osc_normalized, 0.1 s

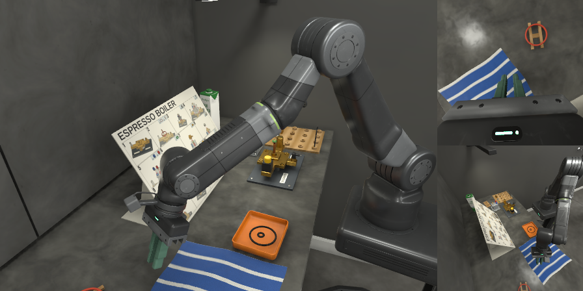R 493 506 131, 13 38 -92, 95 -32 0, 13. Base. Camera 108 831 664, 47 -75 -46, -86 -51 -4

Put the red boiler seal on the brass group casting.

[0.105, 0.125, -0.058, 0.006, -0.002, 0.013, 0.77, 0.000, 0.000, 0.000]
